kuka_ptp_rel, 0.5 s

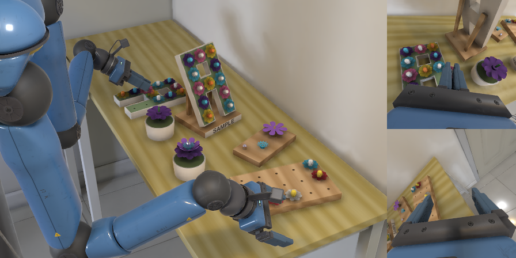R joints 9 0 122 18 -76 -170, 568 -229 129, 74 18 -65, -11 -92 -38, 94. L joints 75 -6 121 55 -98 115, 336 486 107, 81 -9 -58, -12 -99 0, 8. Torso joints 685. Base. Camera 252 -1011 922, 13 82 -55, 98 -17 -2

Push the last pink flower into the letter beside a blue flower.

R: PTP_REL {A1 0.05, A2 -0.01, A3 -0.02, A4 0.05, A5 0.01, A6 -0.04}
L: PTP_REL {A1 0.77, A2 0.30, A3 -6.89, A4 -0.31, A5 3.15, A6 -5.78}
L: GRIP(8.8)
